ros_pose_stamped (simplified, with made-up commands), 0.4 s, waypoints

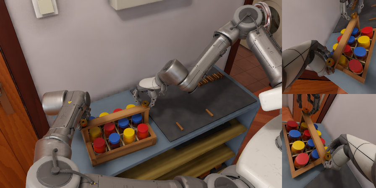R 590 24 176, 1 -1 -100, 93 37 0, 38, tips 14 24 134, 26 78 135, 7 78 135, -11 44 71. L 669 291 175, -1 2 -100, -61 79 2, 38, tips 14 -23 134, 25 -78 136, 7 -78 135, -11 -44 71. Base. Camera 18 555 944, 55 -49 -68, -65 -76 2
right_pose: {position: {x: 0.5903, y: 0.0235, z: 0.1756}, orientation: {x: 0.563, y: 0.826, z: -0.003, w: 0.006}}
right_gripper: {position: 0.0380}
right_thumb: {thumb_x: 0.0141, thumb_y: 0.0236, thumb_z: 0.1344}
right_index: {index_x: 0.0257, index_y: 0.0778, index_z: 0.1351}
right_middle: {middle_x: 0.0067, middle_y: 0.0779, middle_z: 0.1353}
right_ring: {ring_x: -0.0108, ring_y: 0.0436, ring_z: 0.0707}
left_pose: {position: {x: 0.6689, y: 0.2911, z: 0.1748}, orientation: {x: 0.321, y: -0.947, z: -0.009, w: 0.003}}
left_gripper: {position: 0.0385}
left_thumb: {thumb_x: 0.0141, thumb_y: -0.0234, thumb_z: 0.1344}
left_index: {index_x: 0.0254, index_y: -0.0778, index_z: 0.1359}
left_middle: {middle_x: 0.0069, middle_y: -0.0784, middle_z: 0.1352}
left_ring: {ring_x: -0.0106, ring_y: -0.0438, ring_z: 0.0708}
base: {forward: 0.0000, left: 0.0000, turn_left: 0.000}

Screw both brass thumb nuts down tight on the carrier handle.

right_pose: {position: {x: 0.5904, y: 0.0223, z: 0.1746}, orientation: {x: 0.294, y: 0.956, z: -0.004, w: -0.001}}
right_gripper: {position: 0.0379}
right_thumb: {thumb_x: 0.0144, thumb_y: 0.0240, thumb_z: 0.1335}
right_index: {index_x: 0.0256, index_y: 0.0779, index_z: 0.1350}
right_middle: {middle_x: 0.0067, middle_y: 0.0775, middle_z: 0.1352}
right_ring: {ring_x: -0.0108, ring_y: 0.0436, ring_z: 0.0709}
left_pose: {position: {x: 0.6680, y: 0.2892, z: 0.1750}, orientation: {x: 0.589, y: -0.808, z: -0.001, w: 0.003}}
left_gripper: {position: 0.0379}
left_thumb: {thumb_x: 0.0135, thumb_y: -0.0231, thumb_z: 0.1343}
left_index: {index_x: 0.0253, index_y: -0.0777, index_z: 0.1359}
left_middle: {middle_x: 0.0069, middle_y: -0.0787, middle_z: 0.1351}
left_ring: {ring_x: -0.0106, ring_y: -0.0439, ring_z: 0.0711}
base: {forward: 0.0000, left: 0.0003, turn_left: 0.000}
